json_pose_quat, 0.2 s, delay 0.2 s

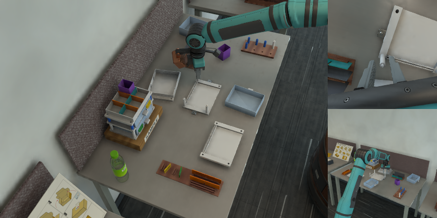R 838 409 696, -1 -1 -100, -77 64 0, 30. Camera 93 1246 1860, 48 -39 -78, -70 -71 -8
{"arm": {"position": [0.838, 0.409, 0.696], "rotation": [0.004, 0.426, -0.905, 0.002], "gripper": 0.030}}

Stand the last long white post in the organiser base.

{"arm": {"position": [0.816, 0.343, 0.757], "rotation": [0.004, 0.441, -0.898, 0.003]}}
